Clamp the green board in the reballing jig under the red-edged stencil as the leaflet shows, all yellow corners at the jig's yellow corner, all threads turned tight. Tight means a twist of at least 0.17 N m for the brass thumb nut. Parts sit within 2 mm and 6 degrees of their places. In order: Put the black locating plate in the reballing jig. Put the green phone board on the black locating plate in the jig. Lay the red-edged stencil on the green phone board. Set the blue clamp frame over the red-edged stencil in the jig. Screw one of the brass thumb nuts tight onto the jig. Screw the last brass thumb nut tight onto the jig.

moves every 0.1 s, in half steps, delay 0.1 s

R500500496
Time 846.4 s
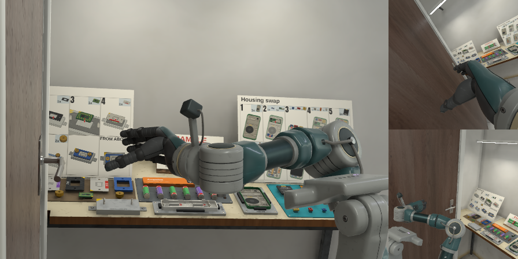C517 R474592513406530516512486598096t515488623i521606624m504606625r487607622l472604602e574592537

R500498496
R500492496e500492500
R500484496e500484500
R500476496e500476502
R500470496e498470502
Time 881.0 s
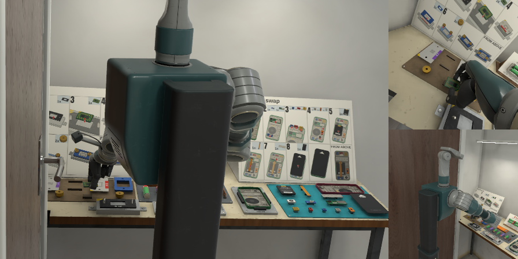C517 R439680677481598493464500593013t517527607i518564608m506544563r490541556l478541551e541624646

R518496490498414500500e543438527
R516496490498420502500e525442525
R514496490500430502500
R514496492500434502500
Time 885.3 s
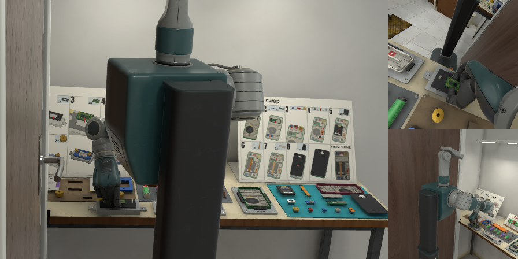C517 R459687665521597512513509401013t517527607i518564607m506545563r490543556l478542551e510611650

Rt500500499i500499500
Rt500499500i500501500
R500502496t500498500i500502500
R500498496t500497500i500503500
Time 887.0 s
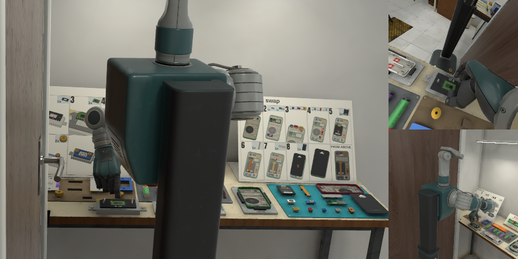C517 R459679665521597511513509401026t517519612i516577615m506544574r490541566l479539559e512608652

Rt499470512i500528509
Rt500478504l500500501
R500498496t499489499i501507499
Rt498496499
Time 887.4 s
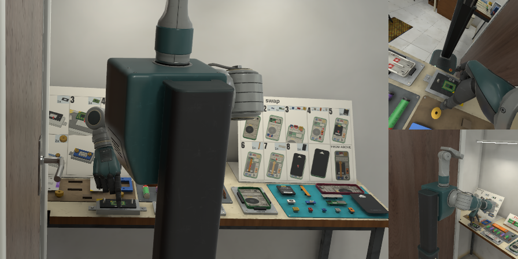C517 R459679665521597511513509401070t517490624i515605624m506544574r490541566l479539560e512608652

Rt498498499
R498498500t499503501i500497501
R494492510500504500500t500509501i500492502e488490500
R487488522500512502500t500514501i500489501e480486500
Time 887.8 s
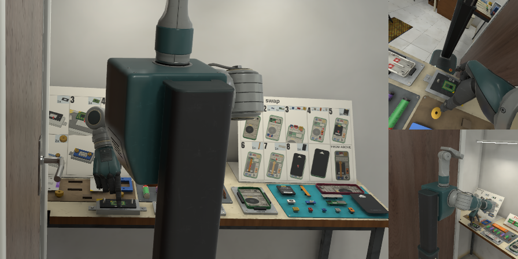C517 R459679666521597511512509401066t515492624i515602625m506544574r490541566l479539560e511607653

R481488532498528504500t500512500i500487500
R479492538498546506500t500510500i500489500
R477494549498562508500t500505500i500495500
R473494553498572510500t501521498i501479499m500500498r500500498l500500498
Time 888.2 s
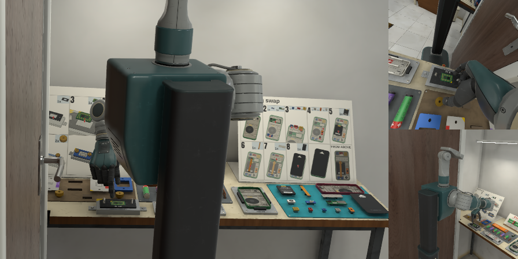C517 R454677675520598503480507402045t515506625i516588625m506544574r490541566l479539560e508606652

R471496555500576512500t500502500i500498500m500500501r500499500l500499500
R473498555502576512500t500516499i500484499m500500499r500500499l500500499
R475498555502576512500t499493500i499507500m500500501r500500501l500500501
R473500555504576512500e528502507
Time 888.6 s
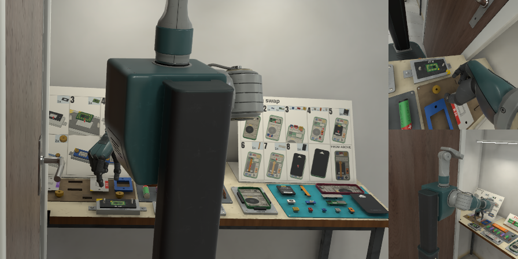C517 R448676687510599493430502428026t515519624i515575625m506544573r490540565l478539559e510608652

R473504553506576510500
R473504551508574510500t500496500
R477506543508562508500
R479506534506546506500
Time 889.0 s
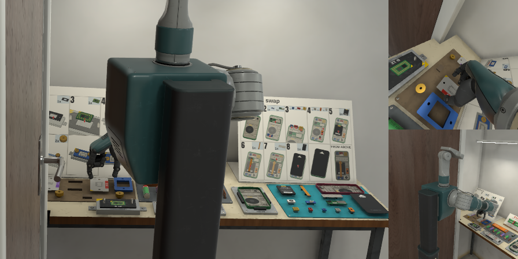C517 R443677699501600494404499473039t515510624i515584625m506544574r490540566l478539560e518609653

R483510524504526504500
R488510514504510502500
R494506506
R498502500
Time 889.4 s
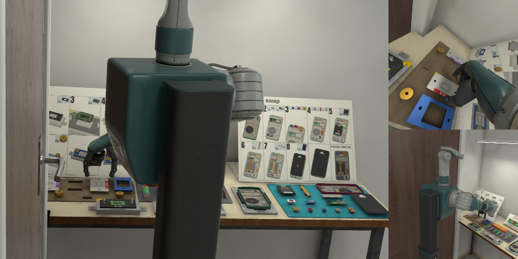C517 R440680703498600496401498485039t515509624i515584625m506544574r490540566l478539560e516610652

R500500496500500500500
hold
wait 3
R500510494
R500522490
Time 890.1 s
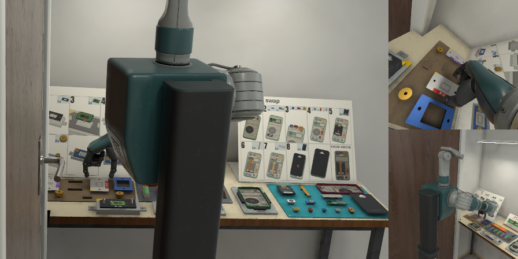C517 R440680703498600496401498485039t515509624i515584625m506544574r490540566l478539560e515611652

R500528490
R500526494
R500522496
R500516496
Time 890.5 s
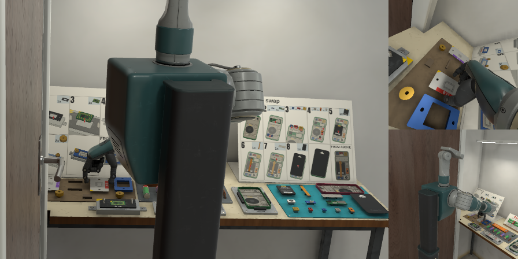C517 R440686703498600496401498485039t515509624i515584625m506544574r490540566l478539560e511613650

R500510496
hold
hold
R502510496t500505500i500497500
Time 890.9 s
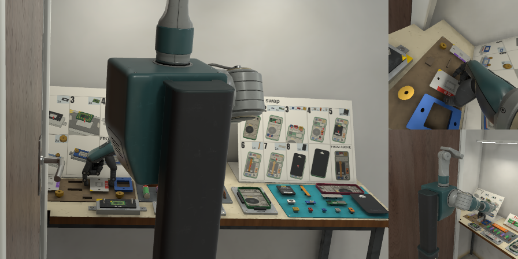C517 R440687703499600496401498485040t515508624i515584625m506544574r490540566l478539560e509613649

Rt500507500i500495500
Ri500495500
Ri500495500
Ri500495500
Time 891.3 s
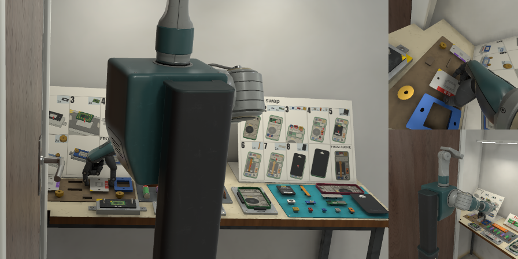C517 R440687703499600496401498485038t516509624i515580625m506544574r490540566l478539560e508613649

Ri500495500
Rt499501500i500495500
Ri500495500
Rt499503500i500498500
Rm500500499r500500499l501500499
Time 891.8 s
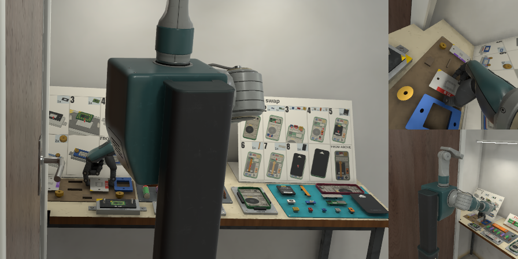C517 R439687703499600496401498485038t516508624i514578625m506544573r490540565l479539559e508613649

Rt499505501m500500498
Rr500500498l500500498
hold
Rt499504500l500500499
R502510494500500502500
hold
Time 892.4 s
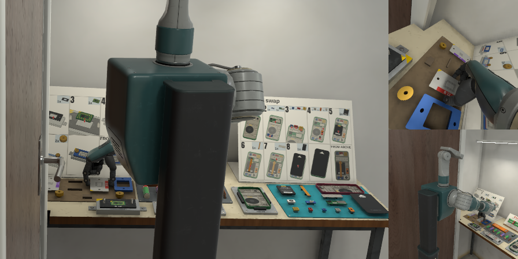C517 R439687703499600496401498485038t516508624i514578625m506544572r490540564l479539558e508613649

hold
R504504494
R504496494
R502482494
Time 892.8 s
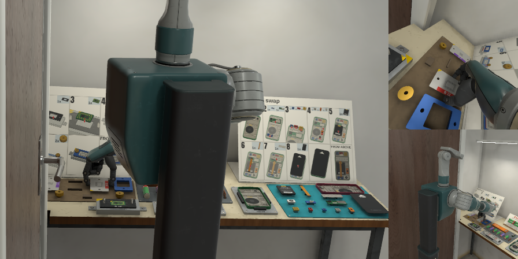C517 R440687703499600496401498485037t515509624i514578625m506544572r490540564l479539558e510613650

R502466494500502502500t500503500i501498500
R512458482500508500500e568486518
R521460470500514500500e594482518
R527472463500530500500t501502500i500498500
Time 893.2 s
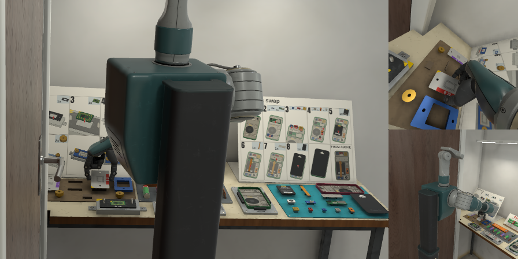C517 R442680700499600496400498491036t515510624i515578626m506544572r490540564l479539558e525610653

R525482465500546500500
R521490464500554500500
R519494464500556502500
R519496464498556502500e550496495
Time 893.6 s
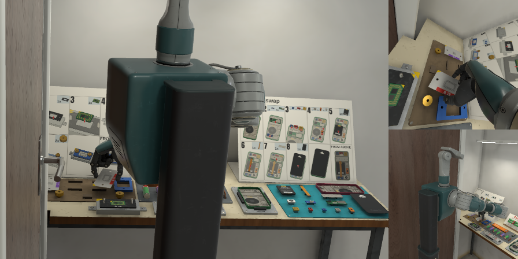C517 R447677693497600498404498527036t516510624i515578626m506544572r490540564l479539558e543605655

R519496466498554500500e544528481
R521498464498560498500e539558467
R525498461500570498500e531566463
R529498459502580500500
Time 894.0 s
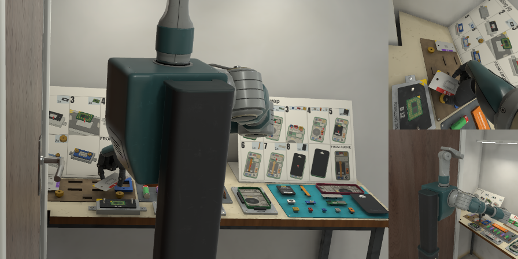C517 R452677686496600498425499567036t516510624i515578626m506544572r490540564l479539558e552615649

R531500457502584500500
R529500457502580500500
R523502463502566498500
R517506472500546498500e482522490
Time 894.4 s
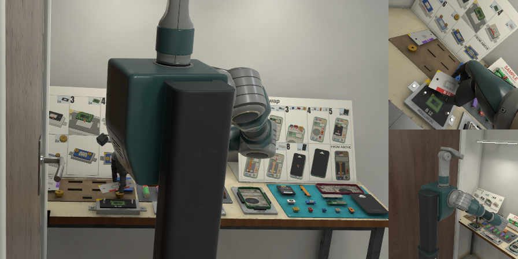C517 R459676678495600502473497596036t516510624i515578626m506544572r490540564l479539558e552625643

R515508476498524498500
R512506482500510498500
R508506488
hold
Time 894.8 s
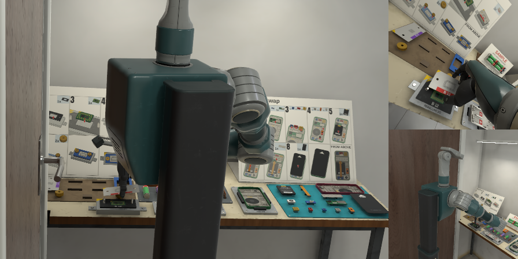C517 R461678674495600502484497599036t516510624i515578626m506544572r490540564l479539558e551627642

R498502496498500498500
R498500498
R500498498500500498500
R500498498
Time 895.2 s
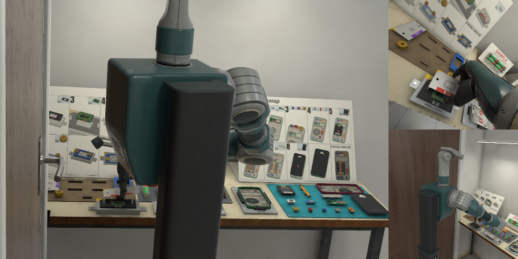C517 R461678674496600501484498599036t516510624i515578626m506544572r490540564l479539558e551627642

hold
hold
hold
hold
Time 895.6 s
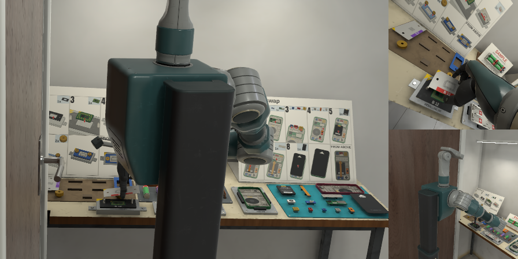C517 R461678674496600501484498599036t516510624i515578626m506544572r490540564l479539558e551627642

hold
R498500486500500506500
R497502476498502512500
R497502468496502514500
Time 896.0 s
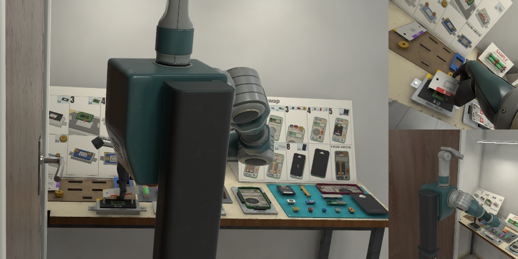C517 R461678672492600501485498599036t516510624i515578626m506544572r490540564l479539558e552628641

R497502470496502514500
R497504476498500512500
R496506484498500508500
R498508490
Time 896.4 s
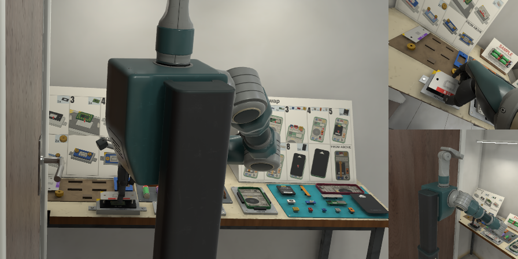C517 R460679667484599499486499599036t516510624i515578626m506544572r490540564l479539558e556629638

R498506496
R500506498
R500506498
R500508498
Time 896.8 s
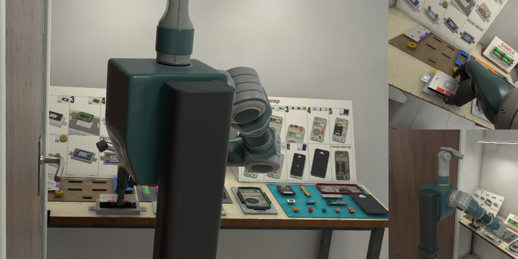C517 R460681667484599498486499599036t516510624i515578626m506544572r490540564l479539558e556630638

R498508496
R498508496
R500510498
R500510498
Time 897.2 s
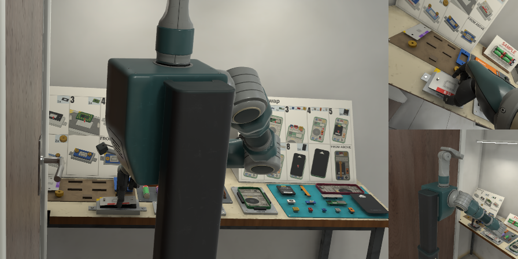C517 R460683667484599499486499599036t516510624i515578626m506544572r490540564l479539558e556631637

R498506498
R498502498
hold
hold
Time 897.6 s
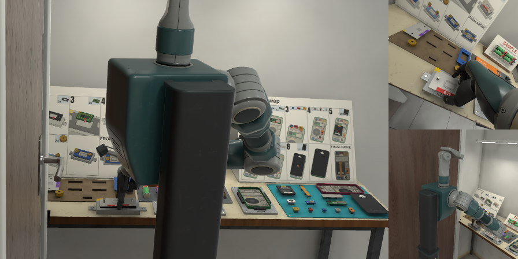C517 R460684667484599498486499599036t515510624i515578626m506544572r490540564l479539558e555631637

Rt500501500i500499500
Rt500501500i500501500
Rt500499500
R500500496t500498500i500502500
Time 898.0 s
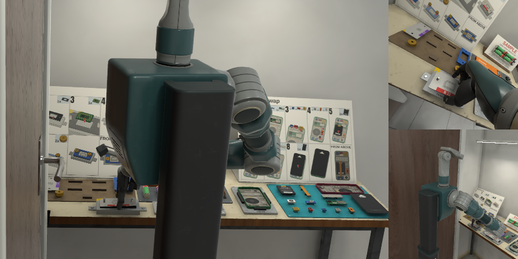C517 R460684667484599498486499599037t515509624i515579626m506544572r490540564l479539558e555631637

R500494496t500497500i500503500
R498484498t500496500i500504500
R498468502t500499500i500506500m500500501r500500501l500500501e502484510
R498460506502498500500t500501500i500504500e504478516
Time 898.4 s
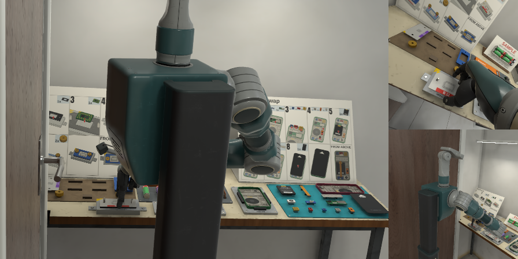C517 R460680667483599498486499599043t515506624i515583626m506544572r490540564l479539558e556630638

R497468524502480494500t500502500m500500502r500500502l500500501
R495480544504458486500l500500501
R495488556508440482500
R495494556510426480500
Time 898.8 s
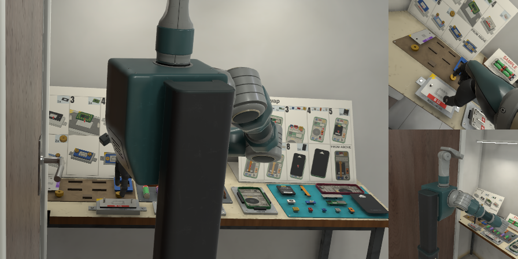C517 R460676675493600498459498591042t515508624i515585626m506544574r490540566l478539559e557622643

R495496556514420480500e503442532
R493498556518418482500e497444530
R495500554522418484500e493448526
R497502552522420488500
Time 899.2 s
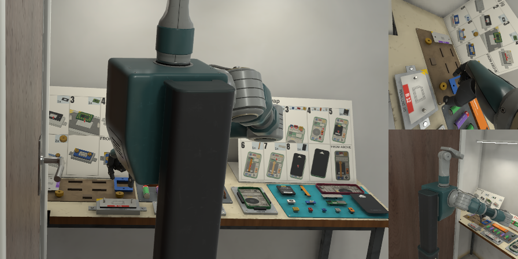C517 R459675688506599511414499552042t515508624i515585626m506544574r490540566l478539559e556610650

R499504548522428494500e487456522
R499506542520438496500e484464518
R501504538520444498500
R499504536518448500500
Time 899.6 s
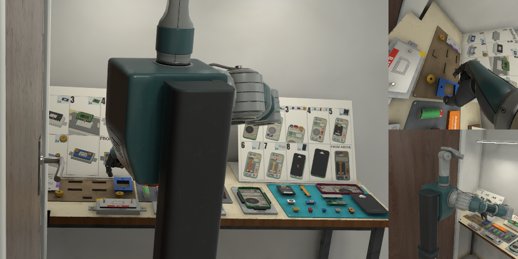C517 R459676699501596528400499506042t515508624i515585626m506544574r490540566l478539559e553603653

R499508530514458502500
R498512522508474502500
R500512514504488500500
R498506506
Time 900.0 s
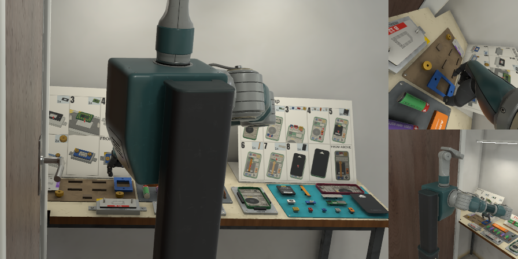C517 R458679705494594533401499485042t515508624i515585626m506544574r490540566l478539559e550606653

R498504500
hold
hold
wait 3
R500508496
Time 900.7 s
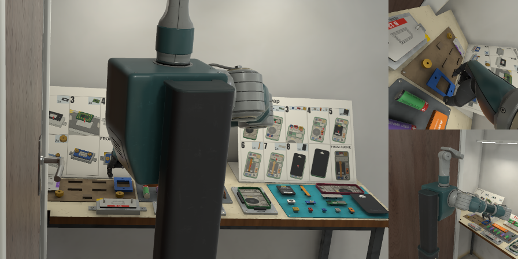C517 R458679706494594534401499484042t515508624i515585626m506544574r490540566l478539559e549606653

R500518494
R498524494
R498522496
R498520496
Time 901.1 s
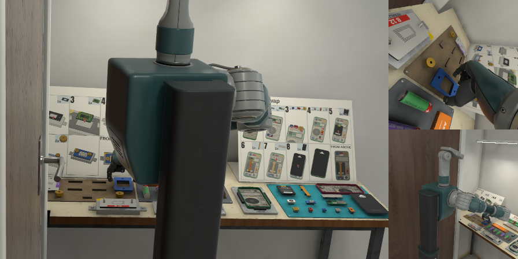C517 R458684705494594534401499485042t515508624i515585626m506544574r490540566l478539559e548609652

R498514496
R500508498
R500504498
hold
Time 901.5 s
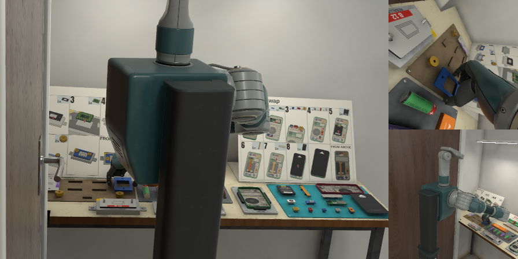C517 R458686705494594534401499485042t515508624i515585626m506544574r490540566l478539559e547610652

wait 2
Rt500505500i500496500
hold
Ri500496500
Rt500498500i500495500
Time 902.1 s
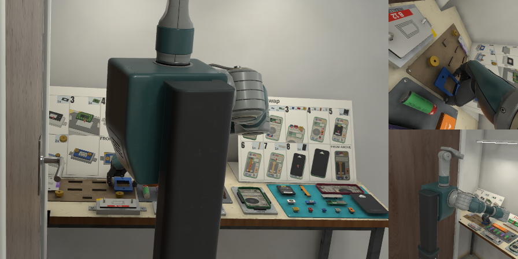C517 R458687705494594534401499485037t515511624i515582626m506544574r490540566l478539559e547610652

Ri500495500
Rt500502500i501498500
Rt500510499i501493499m500500498r500500498l501500499
Rt501517499i502487498m500500497r500500497l501500497
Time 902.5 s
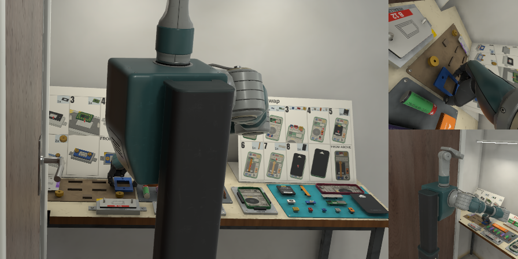C517 R458687705494594534401499485036t515510624i515579626m506544574r490540566l478539559e547610652

R500496496t501518498i501484497m500500497
R500490496t501519498i501482497m500500497r500500497l501500497
R498480494i501481497m500500497r500500497
R498470492i502482497m500500497l500500498
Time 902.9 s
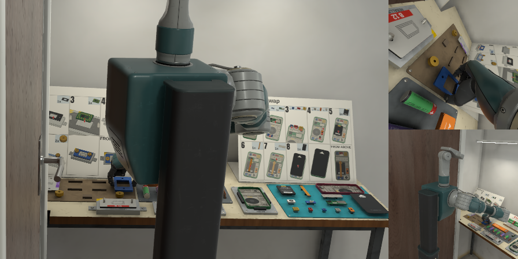C517 R458685705494594534401499485033t515513624i515578625m506544570r490540562l479539556e548609652

R496466478500494500500m500500497r500500497l500500498e512478506
R493470458500482500500
R493478444500462500500m500500497r500501497l500501498
R493484438500436500500
